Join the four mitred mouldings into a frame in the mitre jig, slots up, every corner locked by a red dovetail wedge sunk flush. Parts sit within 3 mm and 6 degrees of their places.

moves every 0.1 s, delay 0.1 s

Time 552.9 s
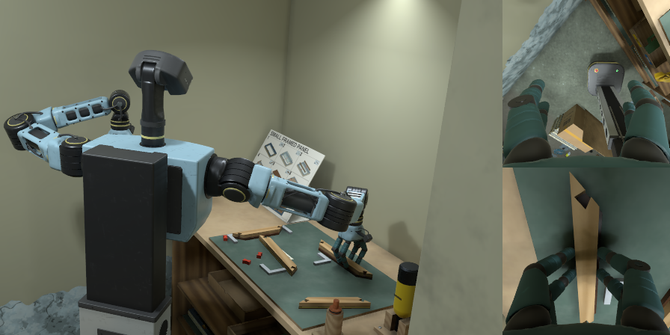C518 R586711683500600500413500451027t518478631i519522632m481522632r481477631e559641613 L395649704500600500597500474112t519566631i519434631m481434631r481566631e325617683

Rt500505498i500492497m500492497r500507498
R499498499t500513495i500480492m500480492r500519493
R499491499t500520491i500469485m500469485r500530486
R498481501t500521491i500468484m500468484r500531484
R491472508i500468484
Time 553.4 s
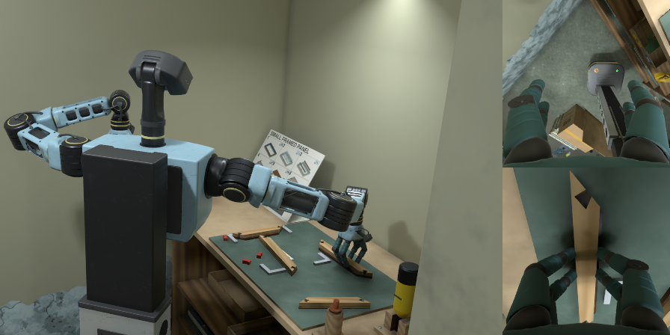C518 R586709683500600500413500451023t518480630i519520631m481520631r481480631e559640612 L395649704500600500597500474112t519566631i519434631m481434631r481566631e325617683

R481469517499500500500r500530485
R466476530
R456487540
R449495545500501500500
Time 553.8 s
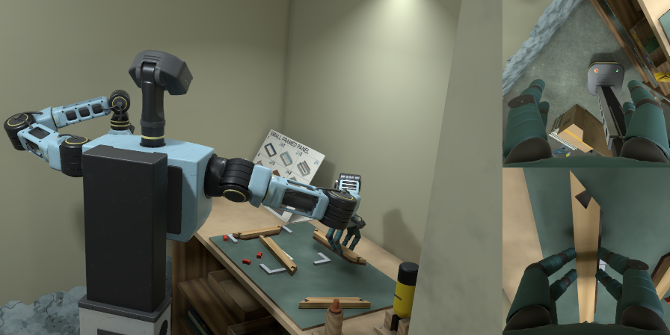C518 R576701691500600499413500451023t518480630i519520631m481520631r481480631e558641617 L395649704500600500597500474112t519566631i519434631m481434631r481566631e325617683

R448498546
R452498542
R457499537
R466504529501501501500
